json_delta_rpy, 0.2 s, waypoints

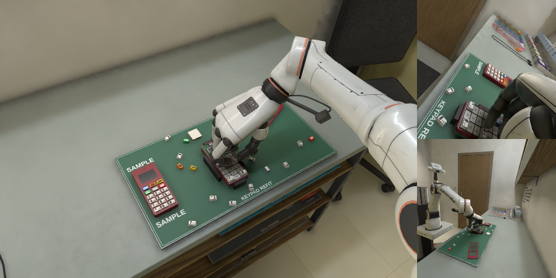R 622 -50 31, 0 7 -100, 9 99 7, 3, tips 24 49 154, 26 84 157, 9 61 102, -14 59 90, -31 57 81. Base. Camera 262 267 688, 53 -35 -77, -50 -86 5

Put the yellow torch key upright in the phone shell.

{"arm": {"position": {"x": 0.1, "y": 0.3, "z": 1.6}, "thumb": {"thumb_x": 0.1, "thumb_y": -0.5, "thumb_z": 0.0}, "index": {"index_x": -0.5, "index_y": 0.5, "index_z": -0.5}, "middle": {"middle_x": 0.0, "middle_y": 0.4, "middle_z": 2.7}, "ring": {"ring_x": 0.0, "ring_y": -0.3, "ring_z": 1.6}, "little": {"little_x": 0.0, "little_y": 0.0, "little_z": 1.7}}}
